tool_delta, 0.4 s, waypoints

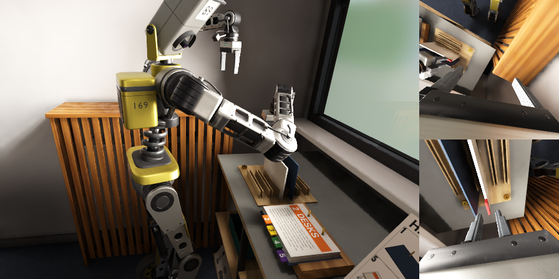R 280 379 956, -4 97 24, -99 0 -15, 28. L 93 123 1131, 0 100 0, -42 0 91, 110. Base. Camera 590, 1 39 92, 100 -4 0

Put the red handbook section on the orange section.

R508500531 L500500500 B500500500
